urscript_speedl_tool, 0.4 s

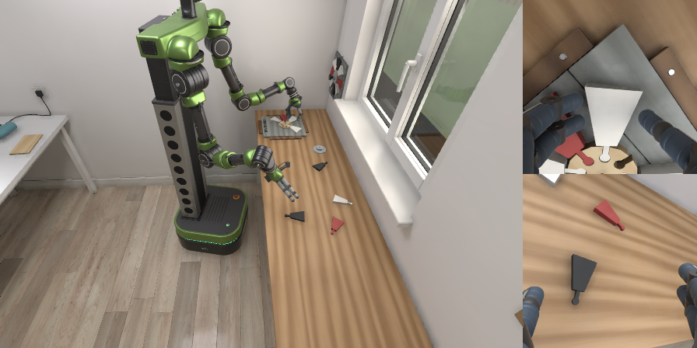R 142 936 898, 62 71 -35, 14 -53 -84, 126, tips 0 -75 146, 12 74 147, -12 74 147. L 241 1051 1750, 0 100 1, 77 1 -64, 52, tips 0 37 145, 12 -34 147, -12 -31 146. Base. Camera 1092, 1 67 74, 100 -1 0

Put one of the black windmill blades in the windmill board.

speedl(in_tool([0.000, 0.000, 0.000, 0.00, 0.00, 0.00]), a=5) # right
rq_move(0) # right
set_thumb([0.000, 0.000, 0.000]) # right
set_index([0.000, 0.000, 0.000]) # right
set_middle([0.000, 0.000, 0.000]) # right
speedl(in_tool([-0.106, 0.138, -0.076, -0.65, 0.40, 0.09]), a=5) # left
rq_move(128) # left
set_thumb([0.000, 0.010, 0.000]) # left
set_index([0.000, -0.011, 0.000]) # left
set_middle([0.000, -0.013, 0.000]) # left
set_base([0.000, 0.000, 0.000])
